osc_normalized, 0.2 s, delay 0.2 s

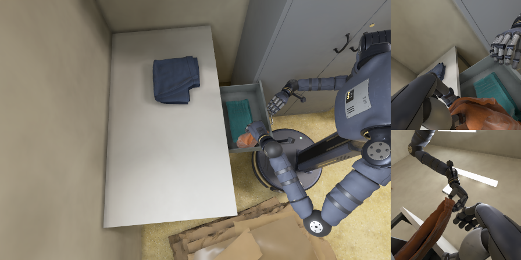R 333 -77 872, 51 72 -47, 16 46 87, 57, tips 15 11 125, 21 83 125, 4 83 126, -13 83 121, -28 85 109. L 439 84 963, 13 -20 -97, -42 88 -24, 6, tips 14 -27 123, 21 -48 125, 4 -48 126, -13 -47 122, -28 -49 109. Base. Camera 640 502 2025, 8 -32 -94, -98 -19 -2

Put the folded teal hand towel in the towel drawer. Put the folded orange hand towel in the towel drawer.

[-0.067, -0.198, -0.053, 0.032, 0.044, -0.282, -0.18, 0.000, 0.000, 0.000, 0.000, 0.000, 0.000, 0.000, 0.000, 0.000, 0.000, 0.000, 0.000, 0.000, 0.000, 0.000, 0.000, 0.000, 0.000, 0.000, 0.000, 0.000, 1.00, 0.000, 0.000, 0.000, 0.000, 0.000, 0.000, 0.000, 0.000, 0.000, 0.000, 0.000, 0.000, 0.000, 0.000, 0.000, 0.000, 0.000, 0.000]
